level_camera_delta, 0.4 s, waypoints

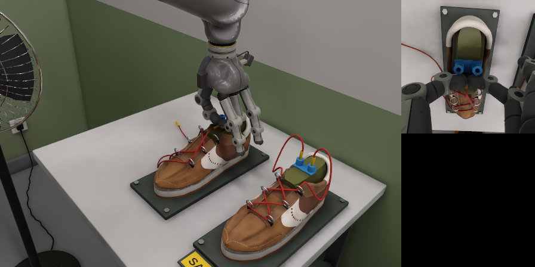R 58 430 714, 4 100 4, 67 0 -74, 0, tips 0 -14 158, 30 92 177, 0 8 161, -30 92 177. Camera 551, 1 54 84, 100 -3 0

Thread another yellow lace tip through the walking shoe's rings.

R500500500501500499512t500495500i500521488m500508500r500520489
